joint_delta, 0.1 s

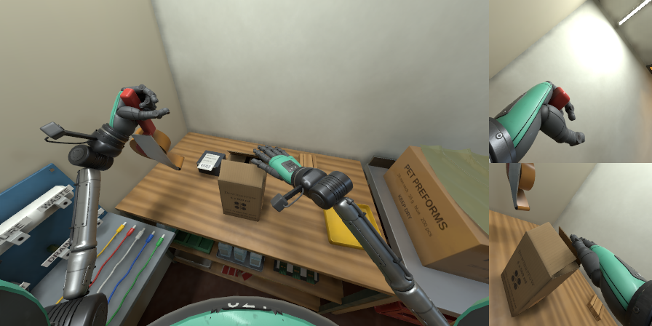R joints 3 29 -23 133 17 -60 15, 433 -71 253, 36 18 -92, 82 42 40, 30, tips 56 104 74, 27 144 97, 4 154 102, -18 145 98, -40 123 85. L joints 9 16 16 110 114 -43 -2, 491 220 495, 25 -95 20, -79 -32 -52, 21, tips 14 1 124, 19 -32 105, 6 -38 66, -10 -33 64, -20 -32 62. Torso joints 436. Base. Head 1 43. Camera 84 2 651, 73 1 -69, 2 -100 0

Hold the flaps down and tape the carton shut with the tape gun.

R499501501501501501500499t500500500m501500500r500500499l500500500 L522510441480451528518501t500500500i500500499m501498496r500500499l501499498 B500500500 E501499
